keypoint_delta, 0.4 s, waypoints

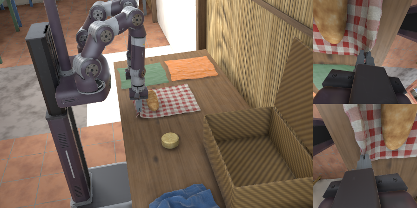R -166 960 1442, -8 100 -1, 98 8 16, 2. L -204 959 1663, -9 100 -1, -98 -9 -15, 9. Base. Camera 1011, -4 54 84, 100 8 0

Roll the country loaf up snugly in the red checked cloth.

R524482504490497499481498497 L516486498501499490492500488 B500500500
